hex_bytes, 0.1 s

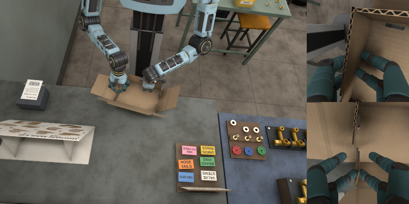R -73 990 572, -3 99 -12, 98 0 -19, 41, tips 19 -28 131, 19 28 131, -19 6 128, -19 -8 128. L 90 1039 638, 2 95 32, -4 32 -95, 0, tips 19 11 128, 19 -4 126, -19 -11 129, -19 1 124. Base. Camera 1062, 10 89 45, 99 -12 0

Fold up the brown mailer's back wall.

8407FF825800800800A42800800800800800800800800800800800800800800800800800800FFF800800800800800800800800800800800800800800800
